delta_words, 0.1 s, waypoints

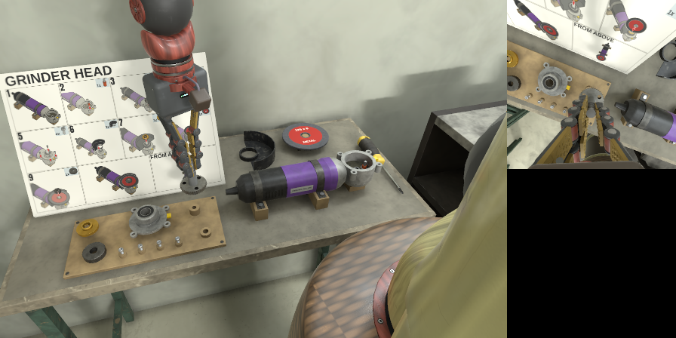R -128 398 504, -1 100 0, 78 0 62, 11. Camera 1345, -1 64 77, 100 2 0

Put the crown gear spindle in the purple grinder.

R right 78 up 40 away 21 cw 12 close 11
